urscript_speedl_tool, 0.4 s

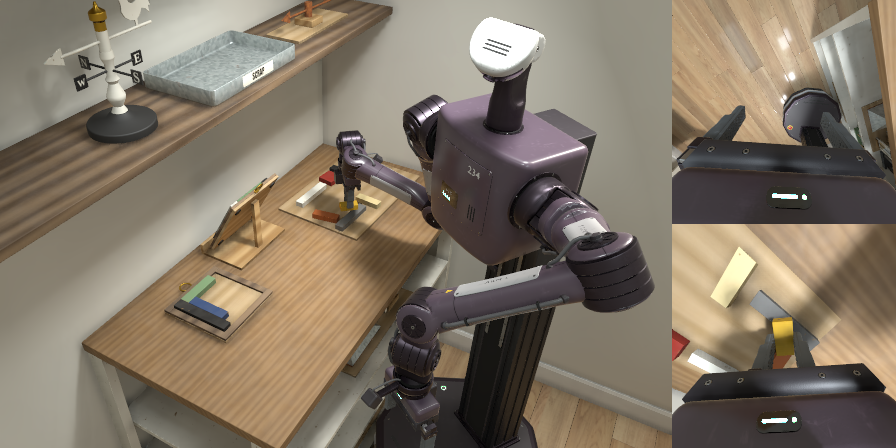R 42 1076 1556, 0 100 0, 21 0 -98, 26. L 134 978 675, 0 100 0, -45 0 90, 110. Base. Camera 1152, 0 60 80, 100 0 0

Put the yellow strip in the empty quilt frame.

speedl(in_tool([-0.210, 0.208, 0.001, 0.00, 0.00, -0.64]), a=5) # right
rq_move(217) # right
speedl(in_tool([0.000, -0.001, 0.000, 0.00, 0.00, 0.00]), a=5) # left
rq_move(0) # left
set_base([0.000, 0.000, 0.000])
